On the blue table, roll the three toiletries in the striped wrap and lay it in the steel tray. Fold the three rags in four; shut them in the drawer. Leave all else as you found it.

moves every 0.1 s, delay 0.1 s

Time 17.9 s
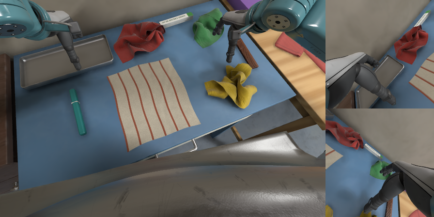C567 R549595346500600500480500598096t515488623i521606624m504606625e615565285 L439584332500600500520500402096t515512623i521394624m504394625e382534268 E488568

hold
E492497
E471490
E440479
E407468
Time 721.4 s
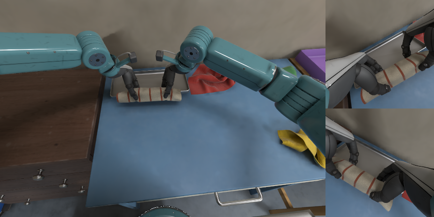C554 R503606348472589465493535594034t515517624i521563625m505569626e580565302 L475606347534589471507467406036t515487624i521438625m504435627e406534292 E494554

R499504512500500500500 L499503513
R499504513 L499504513e509502504
R499504513 L498505513
R499504513 L498505513
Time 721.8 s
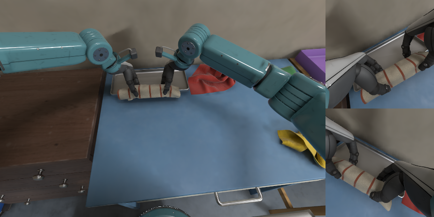C554 R502608354472589464493535593034t515517624i521563625m505569626e576565304 L475608352534589471507466406036t515487624i521438625m504435627e410536293 E494554

R499505513 L498505513
R499505513m500494499 L499505513
R499505513 L499505513
R499507513 L498506513
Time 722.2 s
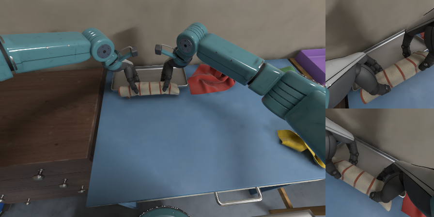C554 R502609360472589465493535593034t516516624i521563625m505568626e572564305 L474609358534589471507467406036t515488624i521438625m504435626e413538295 E494554

R499508513 L498507513
R499509512501500500500 L498508512
R499509511504500500500 L498508511504500501500
R499508510508501500500 L498507511508500501500i500503500
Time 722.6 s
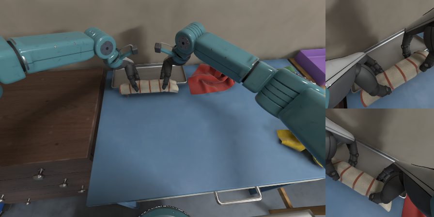C554 R501611365472590466492534594036t515511624i521560624m505565625e568564306 L474611363534590471507467406037t515493624i521443624m504439625e417541297 E494554

R500506511510501501500i500499500 L497506512511499501500
R500505511511501502500 L497504513511499501500t501476499
R500505511511500501500e510504497 L497502514512499501500e496494499
R500503509510500501500e508502498 L496499514510499501500
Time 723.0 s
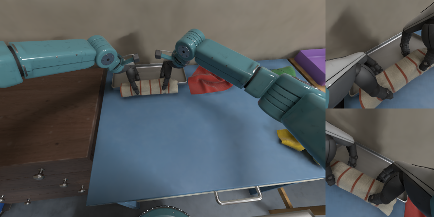C554 R501612367471593478492521598038t514508625i521559624m505563625e571566305 L474614365532593483507480402045t514503624i521445624m504441625e415542296 E494554

Re505501499
hold
hold
R500503503500500500500 L500503503500500500500
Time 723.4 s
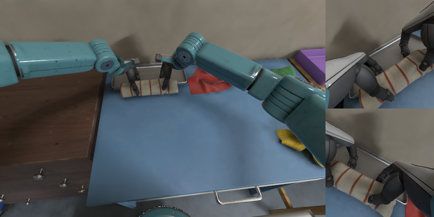C554 R501612368471594484492515599038t515507624i521559624m505563625e573566305 L474614365532594489507486401048t514506624i521445624m504441625e414540296 E494554

hold
hold
hold
hold
hold
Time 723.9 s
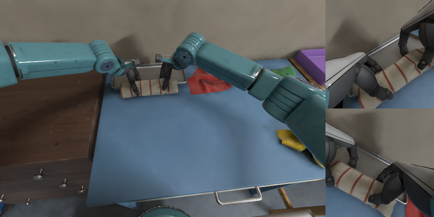C554 R501612367471594483491515598037t514509624i521559624m505563625e573566305 L475614364532594488506485401043t513502624i521445624m504441624e414540296 E494554

hold
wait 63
R500503503 L498501506
R500503501 L498501503
R501503498 L499501501
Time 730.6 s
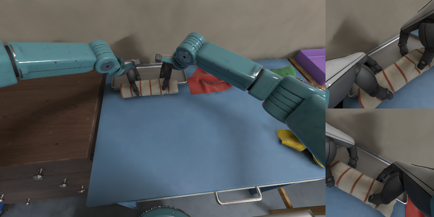C554 R501612367471594483491515598036t514509624i521559624m505563625e573566304 L475614364532594488506485401043t513501624i521445624m504441624e414540296 E494554

R501503495 L499501498
R501503494t501517499 L500501496
R501504493i500499500m500499500 L500501495
R501505492t501513499i500498500m500498500 L501502493
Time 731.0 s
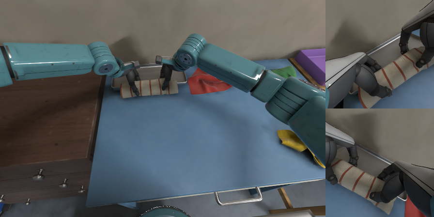C554 R501612364471594483492515599028t515518624i521559624m505563625e575567303 L475614361532594489507486401040t514495625i521440625m504440625e412539295 E494554

R501505490i500496499m500497499 L501502492499500500500
R501506488t500511498i500494499m500495499 L501503490
R501506488t500511498i499493499 L502503489
R501506488 L502503489
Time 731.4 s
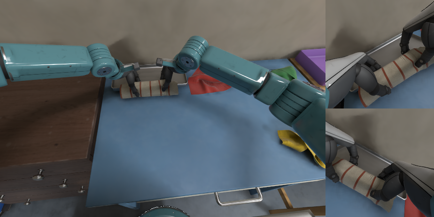C554 R501612361470594484492514599027t516521625i521562625m505564626e578568302 L475613359532594489507486401039t514491625i522436626m504436626e410538294 E494554

R501506488m500494498 L501503489
R501506489t500509498i500494498 L501503491e498497499
R500506492 L501503493
R500506494
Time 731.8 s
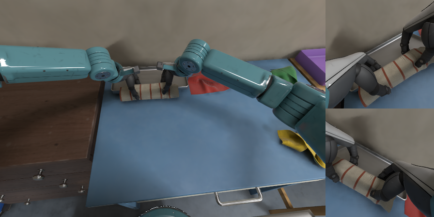C554 R502612358470594484492514599026t516521625i521562626m504564626e580569301 L475613355532594489507486401039t513491625i522436626m504436626e409538293 E494554

R500506496m500495499
Rt500511498i500493498
Rt500513498
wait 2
R500506496m500494498 L501503496
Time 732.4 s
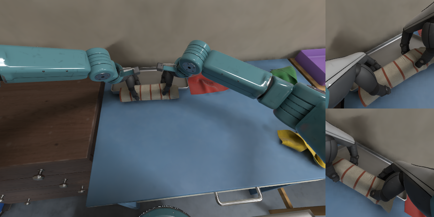C554 R502612357470594484492514599026t516521625i522561625m504563626e580569301 L475613355532594489507486401039t513491625i522436626m504436626e409537293 E494554

R500506495 L501502495
R500505493 L501502493
R500505492 L501502491
R500505491 L502502490
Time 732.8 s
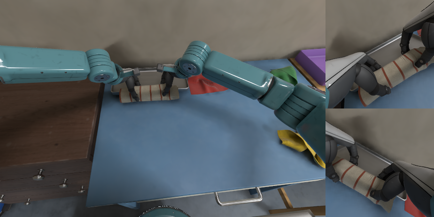C554 R502612355470594484492514599026t516521625i522561625m504563626e581569300 L475613353531594489507486401039t513490625i522436626m504436626e408537293 E494554

R500505491i499493498 L502502490
R500505492 L502502490
R500504492 L502502490
R500504493 L502501491
